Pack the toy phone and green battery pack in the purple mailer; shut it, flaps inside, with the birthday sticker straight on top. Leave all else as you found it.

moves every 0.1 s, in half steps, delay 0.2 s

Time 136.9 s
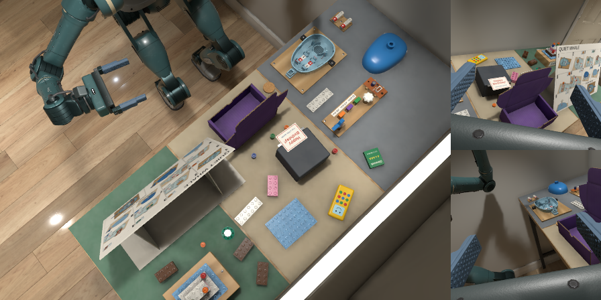C574 R423735369588511546546502411110e338771395 L521707410501521402400491497110e549754501

hold
B502501496
B506503486
B512506472
B518509459
B524511448
B528512438
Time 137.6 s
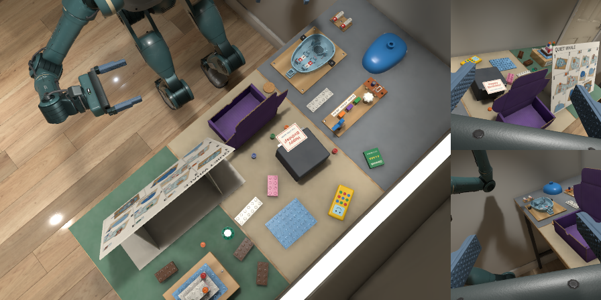C574 R419735368591511541541502409110e337771397 L520707403495521402400491503110e552754495

B531514431
B533514428
B533514427
B532514428
B530514432
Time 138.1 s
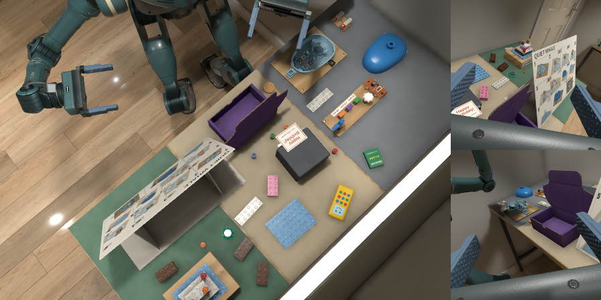C574 R406735363598511517517502401110e333771411 L513707372471521407404491528110e566754455

B527512440
B523510450
B518508461
B512506473
B505503487
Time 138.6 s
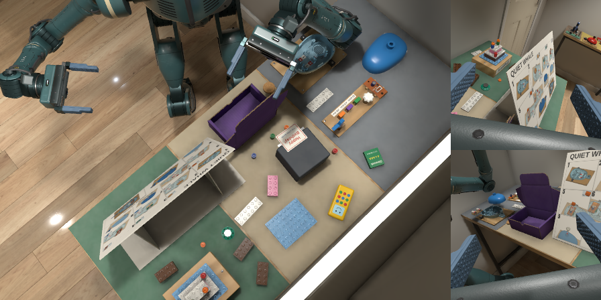C574 R393735361599511494494502400110e334771426 L499707346450521416413491549110e569754413

hold
hold
hold
hold
hold
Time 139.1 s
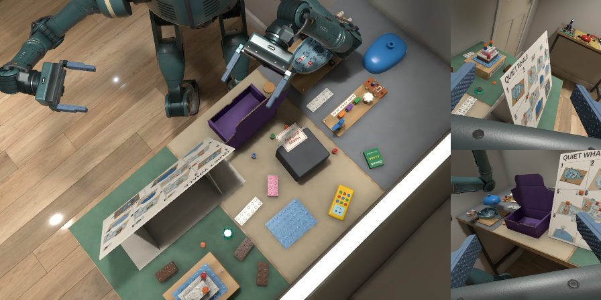C574 R391735362599511490490502401110e334771429 L496707343448521418415491552110e569754404

L509502491501494498462
L522506474502484494500
L551512440504464488500
L582518411505444484500
L603510407500432483500e486478475
L613498416495428484500e483482473
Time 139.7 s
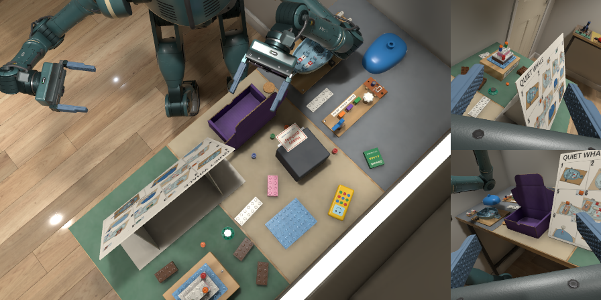C574 R392735362599511490490502401110e334771429 L502709336461525411408495539088e569752403

L619482431487428488500e486482478
L623468443478432489500e490484483
L623450456467436488500e494490491
L624436466458442487500
L618420477448454480500
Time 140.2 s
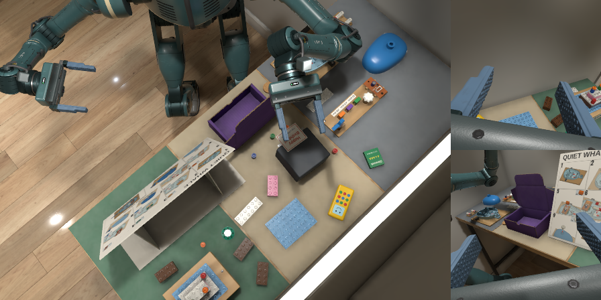C574 R391735362599511490490502401110e334771429 L533706315525518405403507476072e566746397

L611410484441468472500
L591408487443488463500
L567416489450506454500
L537438490463526449500
L513466489479542448500
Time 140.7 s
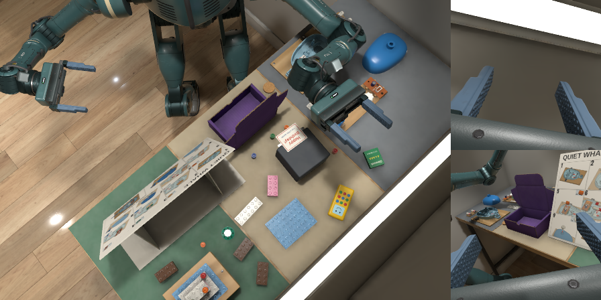C574 R391735362599511490490502401110e334771429 L563685308555467423419503441072e569745400

L491500491498552449500
L478532494514554453500
L473560500530554462500
L474578506540552469500
L475590517548548475500
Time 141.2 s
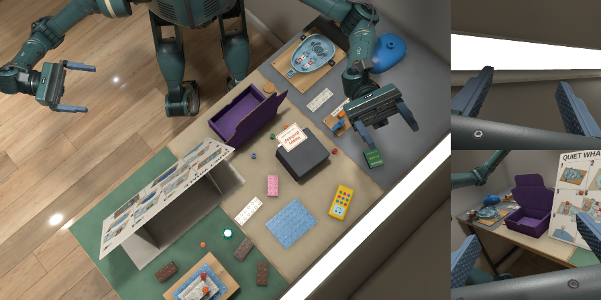C574 R392735362599511490490502401110e334771429 L565679306501442418411536473072e579745415

L480602525557542480500
L489606536562534486500
L498612543567528489500
L508612550570520492500
L519608556572510496500
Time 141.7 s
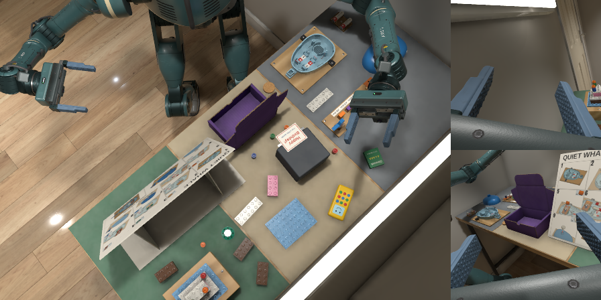C574 R391735362599510490490502401110e334771429 L560704311457489411421552532072e587737430

L526604559573500499500
L534598559573490499500
L539588558570480499500
L543580556564470500500
L548570550560462499500
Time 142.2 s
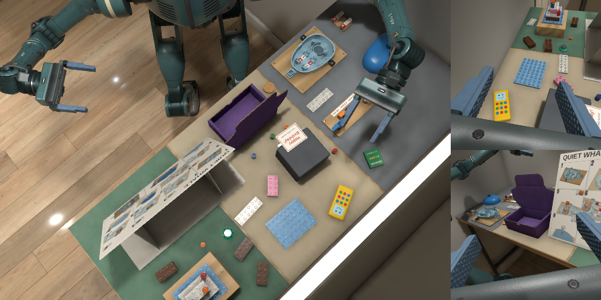C574 R392735362599511490490502401110e334771429 L566734327452547426424520562072e589730438

L551562542556454498500
L553552529547444497500
L554542517536438494500
L552530503522434494500
L548522488511434491500
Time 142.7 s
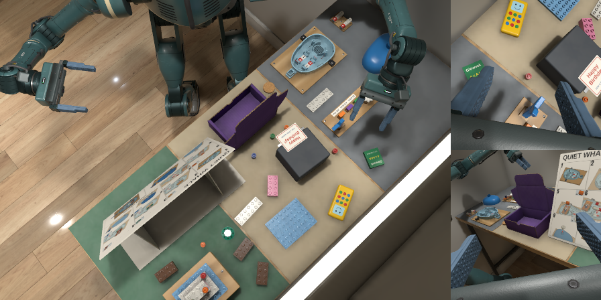C574 R392735362599511490490502401110e334771429 L580752339478582448405493530072e589729439

L537518480503444490500
L526522474496458492500
L520554473495474494500
L517588473497486498500
L510598475498494499500
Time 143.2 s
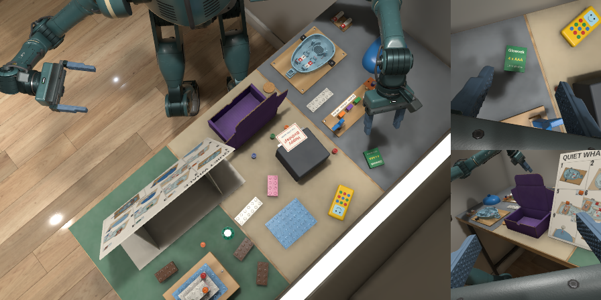C574 R391735362599511490490502401110e334771429 L591759336511587453403499476072e588730434

L507592480
L503570485
L501546491
L501520496
hold
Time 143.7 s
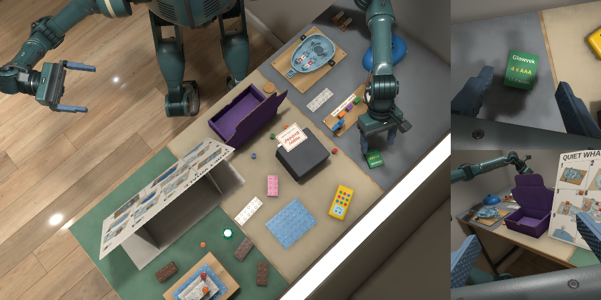C574 R392735362599511490490502401110e334771429 L594782330515587453405500470072e587736431

hold
hold
L504514498
L508530493
L508542489500502500500
L508542486
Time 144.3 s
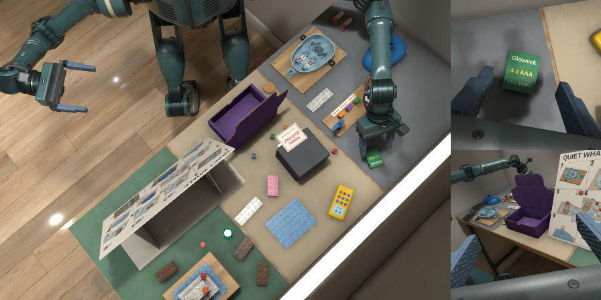C574 R391735362599511490490502401110e334771429 L595786329515586452405500470072e587737430

L505538489
L503528490e495506486
L502516494e498498493
hold
hold
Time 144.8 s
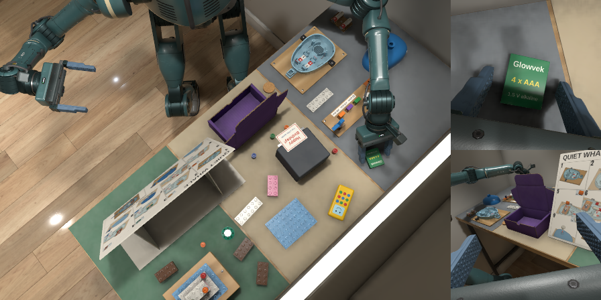C574 R392735362599511490490502401110e334771429 L596796326515587452404500470072e585740427

L500498500500500500460
L500500500500500500460
L500500500500500500460
L500500500500500500460
L500500500500500500460
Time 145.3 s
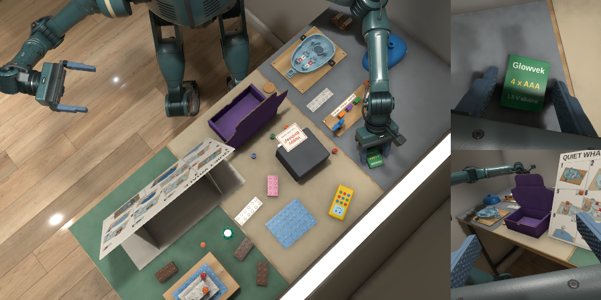C574 R391735362599511490490502401110e334771429 L596796326515587452404500470058e585740426

L500500500500500500490
L500496500500500500490
L500482503500500500490
L498464506
L497442510
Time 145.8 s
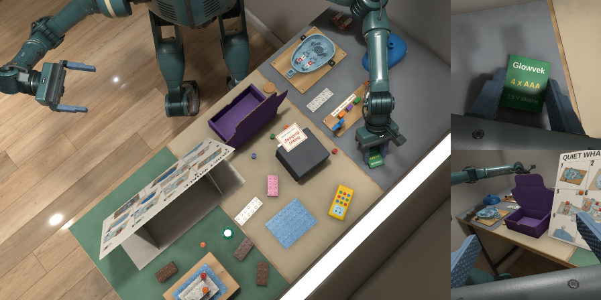C574 R392735362599511490490502401110e334771429 L596796326515587452404500471045e585740426

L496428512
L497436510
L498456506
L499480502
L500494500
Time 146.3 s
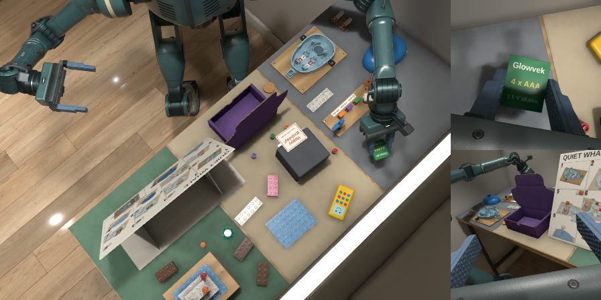C574 R391735362599510490490502401110e334771429 L596781329515586452404500470045e587735429

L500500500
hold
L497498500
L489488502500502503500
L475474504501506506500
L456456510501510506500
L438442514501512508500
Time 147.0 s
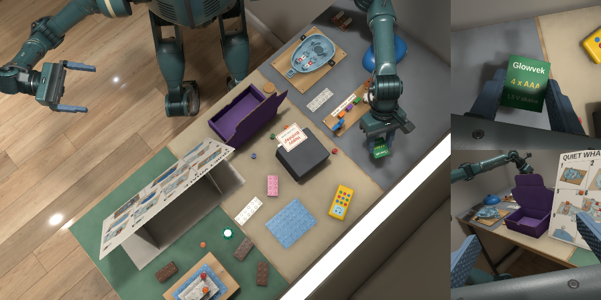C574 R392735362599511490490502401110e334771429 L594777329513587452404499472045e587735430

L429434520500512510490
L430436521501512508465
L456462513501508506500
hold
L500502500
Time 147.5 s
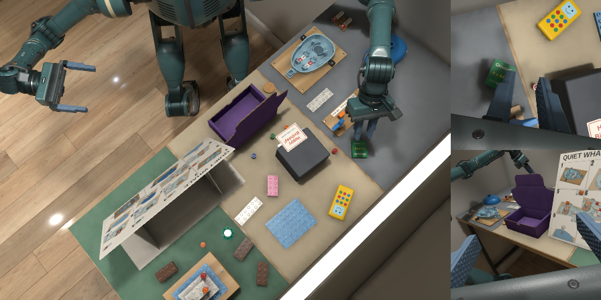C574 R391735362599511490490502401110e334771429 L577761333502587451402492482020e587731432

hold
L500500500500500500540
L504510501501502498540
L510522503502506497540
L515536506505510496540
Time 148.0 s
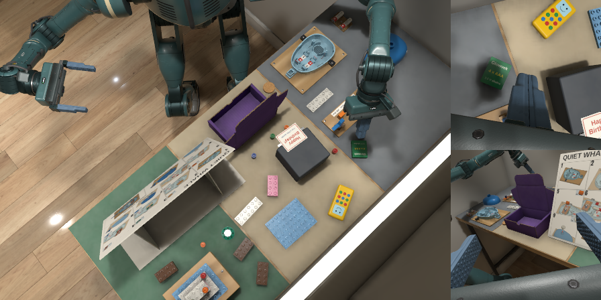C574 R391735362599511490490502401110e334771429 L577761334501588452402492482004e587731432

L520546507505512496540
L521552508506514495540
L521552508506516495537
L521550508506514495500
L521550508506514495500
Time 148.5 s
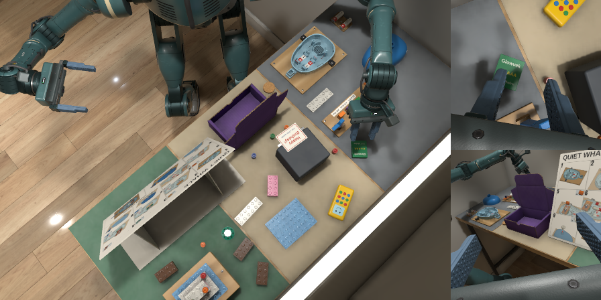C574 R392735362599511490490502401110e334771429 L581773335500590456400496493049e588733433

L518542506505512496500
L512530504504508498500
L506516502
L502506501501502498500
hold
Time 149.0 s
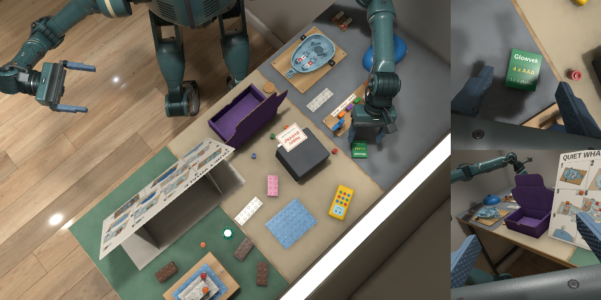C574 R392735362599511490490502401110e334771429 L586784337498592461400500504072e588735433

hold
L499516494
L500532490500498500500
L499544487
L498546486
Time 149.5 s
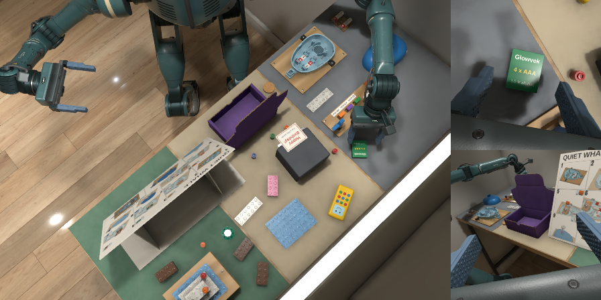C574 R391735362599511490490502401110e334771429 L586786336499592461400500504072e587736433

L499542487
L500532490
L501518496
hold
hold
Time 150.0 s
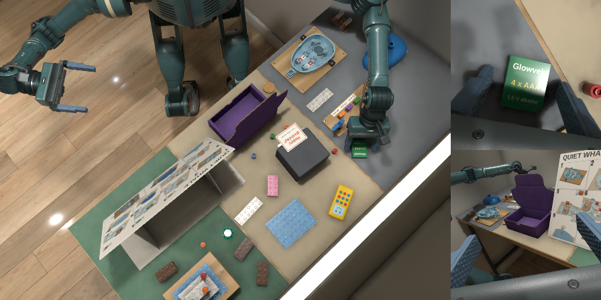C574 R392735362599511490490502401110e334771429 L586797333499592461400500503072e586739429

L500498500500500500460
L500498500500500500460
L500500500500500500460
L500500500500500500460
L500500500500500500460
L500500500500500500460
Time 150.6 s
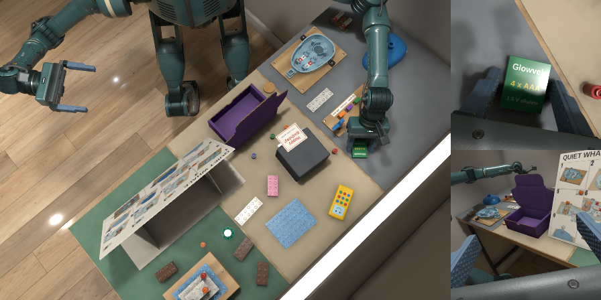C574 R391735362599511490490502401110e334771429 L586797333499592461400500503053e586739429

L500496500500500500490
L499482502500500500490
L499464504500500500490
L500442510
L501428513
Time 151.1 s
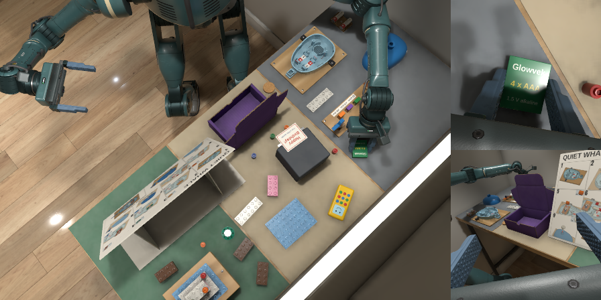C574 R392735362599511490490502401110e334771429 L586796333499592461400500503045e586739429

L502436511
L500456507
L500480503
hold
L500500500
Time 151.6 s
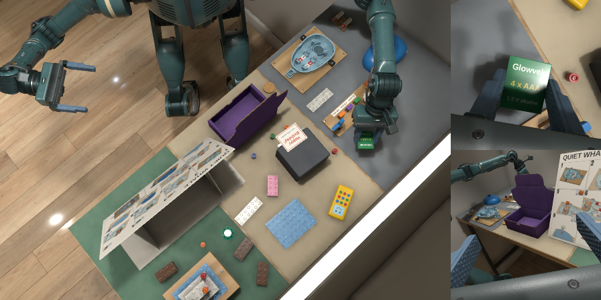C574 R391735362599511490490502401110e334771429 L586780336499592461400500504045e587735432

hold
L499498502499500502500
L491486509500500503500
L483468517502500507500
L470446530505502511500
L459432542507502515500
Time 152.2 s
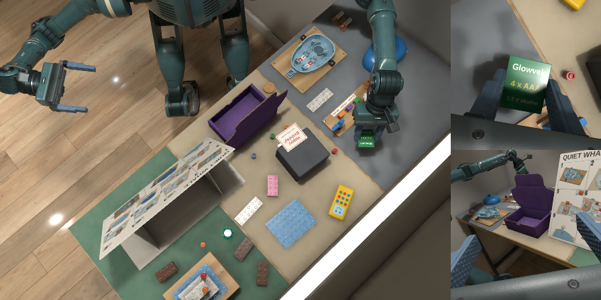C574 R392735362599511490490502401110e334771429 L585778337498592461400499504045e587734432

L450426552507500515500
L442428556506500512500
L436434560507500510500
L432440562506498509500
L429446564506496509500
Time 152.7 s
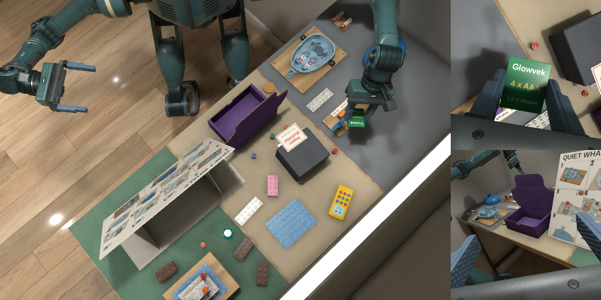C574 R392735362599511490490502401110e334771429 L573761348488593465401488504045e589730439

L424450564504496508500
L418456562502496507500
L415462559504496505500
L412470557503494502500
L406480551502492501500e497492480
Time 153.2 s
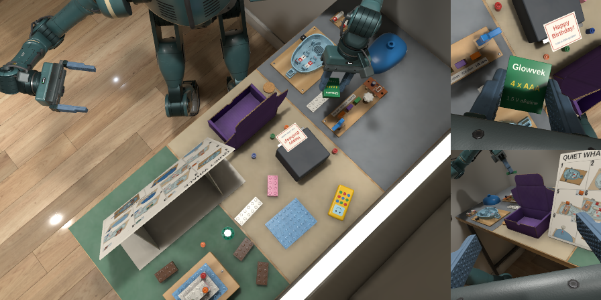C574 R392735362599511490490502401110e334771429 L553747365483593468402482500045e590727445

L401490544501490498500e495490462
L399498537500490497500
L396510524499488494500
L397520512499488494500
L401532497498486493500
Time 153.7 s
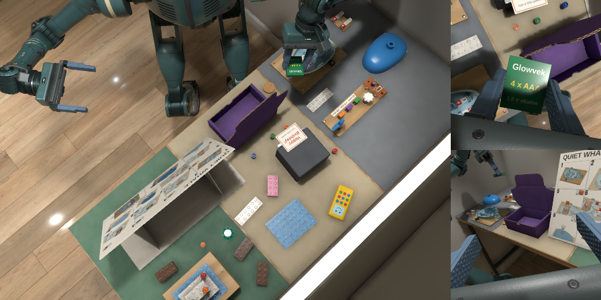C574 R392735362599511490490502401110e334771429 L528742378486593467402483492045e588725437

L406544483497486490500
L414552469495486489500e422492379
L421556460494486491500e423486402
L430560449494486491500e426492419
L437562444494488491500e422492431
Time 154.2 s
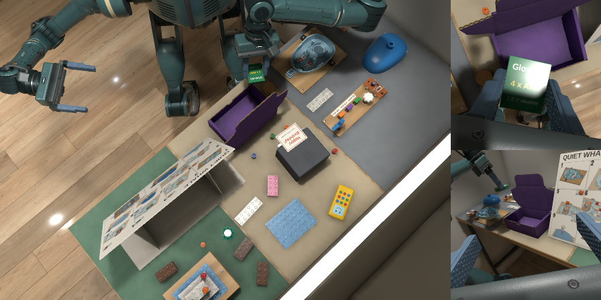C574 R392735362599511490490502401110e334771429 L502752376499593464403491479045e574722403

L446560441494488491500e430494444
L455556443494488491500e435506453
L467544456495492494500e452512467
L480528470496496495500
L492512484
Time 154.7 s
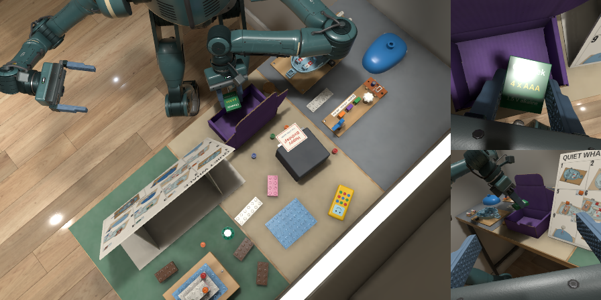C574 R391735362599511490490502401110e334771429 L485768361512591460405498468045e553721384

hold
hold
L500500500
L500502500
L504514498
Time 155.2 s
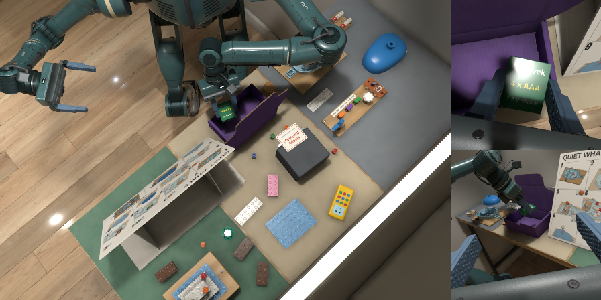C574 R392735362599511490490502401110e334771429 L483772357515590459406500466045e549722382

L508528493
L513544489
L515558486
L514564488
L509560491
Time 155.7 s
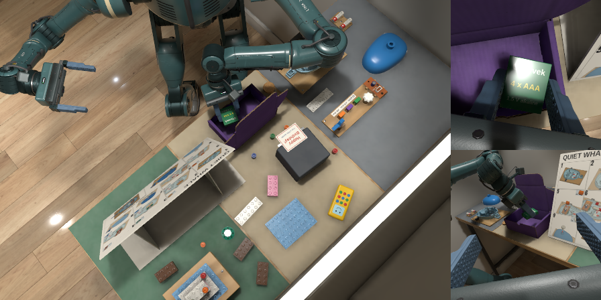C574 R391735362599511490490502401110e334771429 L485779355515590459406500466045e550726382

L505548496
L504538498
L502532497
L502526497500500500510
L500514500
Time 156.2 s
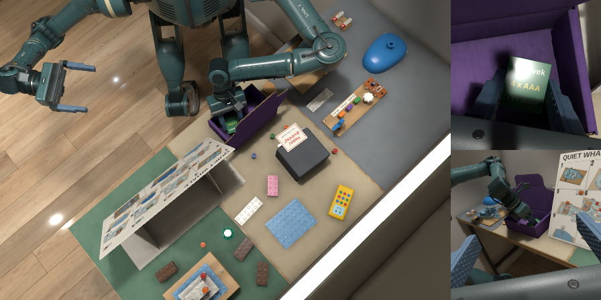C574 R392735362599511490490502401110e334771429 L487793354515590459406500466045e552734384

hold
hold
L500500500
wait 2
L499484502
L496462505e500476497
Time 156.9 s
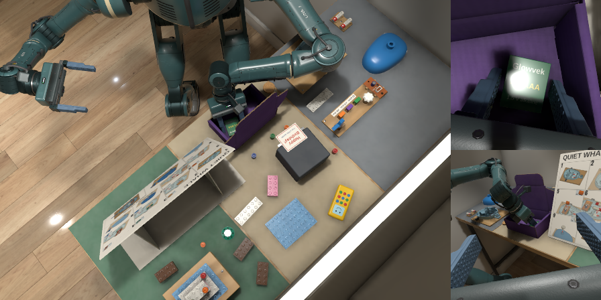C574 R391735362599511490490502401110e334771429 L487796353515590459406500466055e552736384

L494436508e498462496
L493416512500500500521e498454496
L496406519500502503500e505450504
L498402523504506505500e515448511
L502400524505508506500
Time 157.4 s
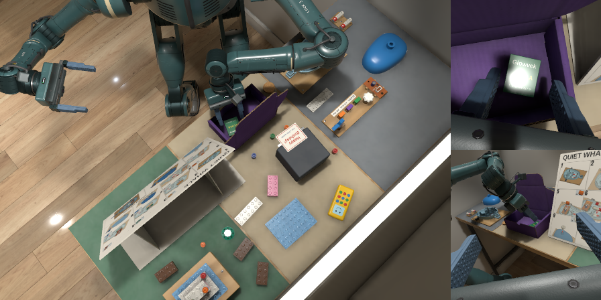C574 R391735362599510490490502401110e334771429 L486780356514590459406500467062e552728383

L507400525505508506500
L514400522505510506500
L519402519505512506500
L527404510504514508500
L536408504503514510500
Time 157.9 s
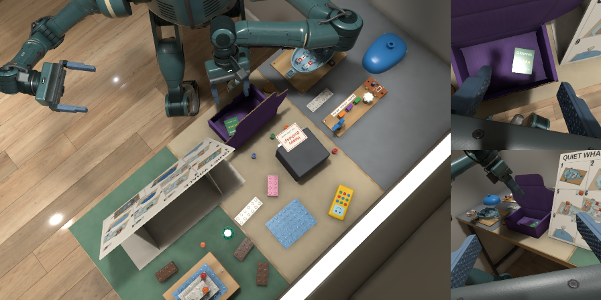C574 R391735362599510490490502401110e334771429 L488753362505592461403495475076e557715388

L554418494503516510500
L566430481503518510500
L578452468501518508500
L583474457498518506500
L586496449496518505500
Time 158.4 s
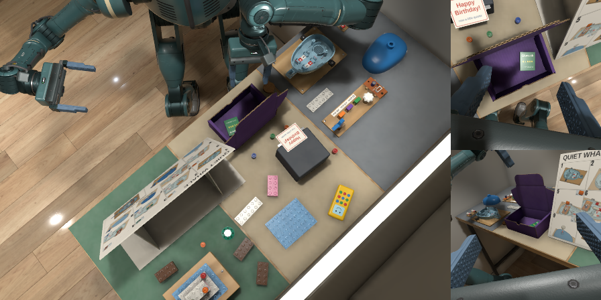C574 R391735362599510490490502401110e334771429 L501730361491593464401487490076e569711400

L584510445498516503500
L581524443496514502500e526522536
L578534440494514501500e520524530
L575540441493514500500e513524519
L572546439493512500500
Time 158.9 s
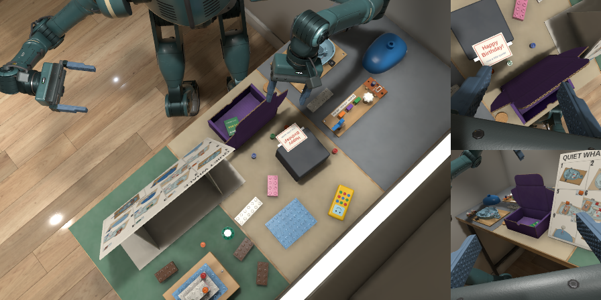C574 R391735362599511490490502401110e334771429 L524732347482592464402483505076e579718412

L568550438493512500500
L566554439494512498500
L564558440492510497500
L559560439492510497500
L556562440491510496500
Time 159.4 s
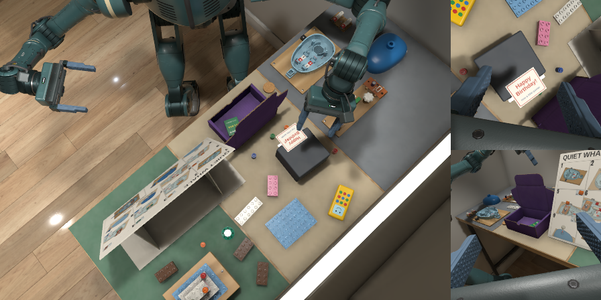C574 R391735362599511490490502401110e334771429 L544745330477590462403483518076e581725415

L552564439491512496500
L548566438491512496500
L546568437489510495500
L543572437489510492500
L540572438489512492500
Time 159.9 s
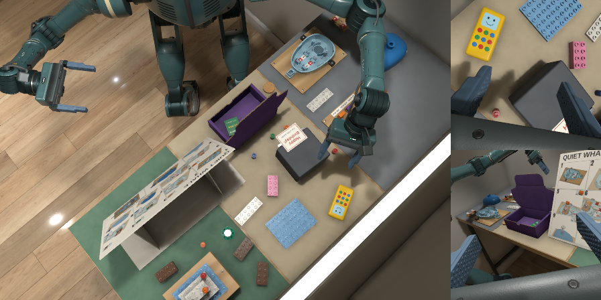C574 R391735362599511490490502401110e334771429 L559763313476587458405488529076e579731410

L532570439489512492500
L526566444489510492500
L518548459492508494500
L510530473494506495500
L502512484
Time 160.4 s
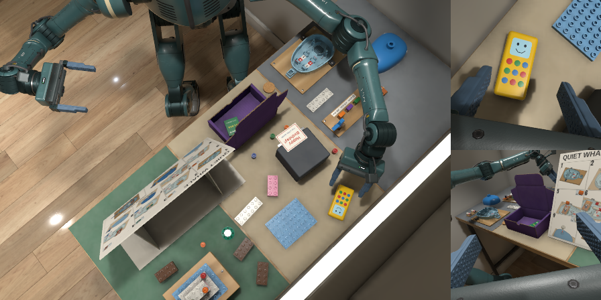C574 R392735362599511490490502401110e334771429 L569782298477585452408498540076e570738399

hold
L498500499
hold
L500502500
L499514494
L497528490
